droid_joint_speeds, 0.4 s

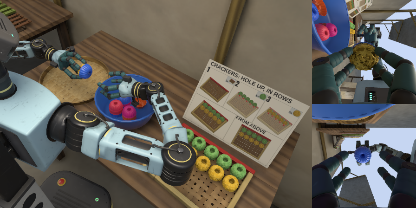R joints 65 91 -75 130 -18 46 2, 361 -130 220, 7 97 -24, -100 7 2, 57, tips 19 -36 131, 19 36 131, -19 36 131, -19 -36 131. L joints 56 61 -69 122 -25 37 -85, 376 3 226, -8 -99 -7, -2 -7 100, 38, tips 19 26 130, 19 -28 130, -19 -27 131, -19 27 131. Torso joints 596. Base. Camera -223 -549 908, 62 22 -75, 40 -91 6

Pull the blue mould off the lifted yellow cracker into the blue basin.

[-0.06, -0.20, 0.02, 0.02, 0.17, -0.17, -0.17, 0.48, 0.000, 0.000, 0.000, 0.000, 0.000, 0.000, 0.000, 0.000, 0.000, 0.000, 0.000, 0.000, -0.19, -0.19, 0.08, -0.03, 0.09, -0.11, -0.19, 0.79, 0.000, 0.000, 0.000, 0.000, 0.000, 0.000, 0.000, 0.000, 0.000, 0.000, 0.000, 0.000, 0.000, 0.000, 0.000, 0.000]
